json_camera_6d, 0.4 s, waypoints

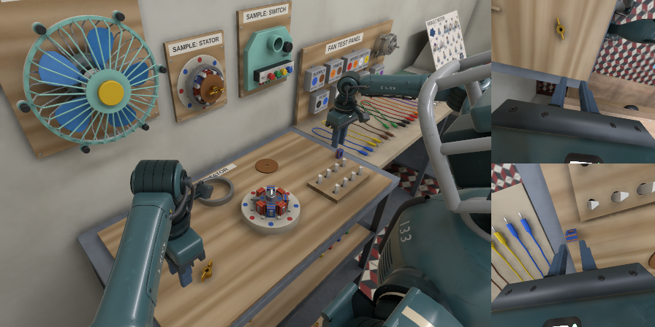R 312 -72 1064, 1 81 59, -76 39 -52, 24. L -116 193 558, 1 81 59, 68 43 -60, 24. Base. Camera 642, -1 -81 -59
{"right": {"position": [0.312, -0.072, 1.064], "rotation": [0.645, 0.442, -0.623, -0.764, 0.388, -0.515], "gripper": 0.024}, "left": {"position": [-0.116, 0.193, 0.558], "rotation": [0.737, -0.408, 0.540, 0.676, 0.429, -0.599], "gripper": 0.024}, "base": [0.000, 0.000, 0.000]}

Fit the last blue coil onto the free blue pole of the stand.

{"right": {"position": [0.314, -0.045, 1.083], "rotation": [0.633, 0.448, -0.631, -0.774, 0.383, -0.505], "gripper": 0.032}, "left": {"position": [-0.116, 0.194, 0.558], "rotation": [0.737, -0.408, 0.540, 0.676, 0.429, -0.599], "gripper": 0.024}, "base": [0.000, 0.000, 0.000]}
